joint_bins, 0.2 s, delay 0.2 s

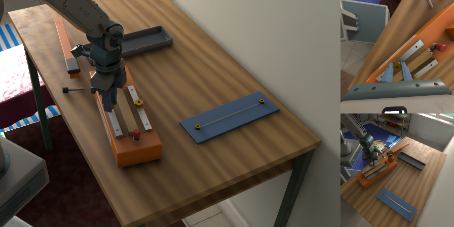R joints 60 17 38 130 -18 37 -111, 391 -172 98, 1 0 -100, 98 20 1, 22. Torso joints 451. Base. Camera -327 -757 909, 64 36 -68, 52 -86 4

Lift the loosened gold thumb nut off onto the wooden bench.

117 122 121 134 135 125 171 0 128 128 128 128
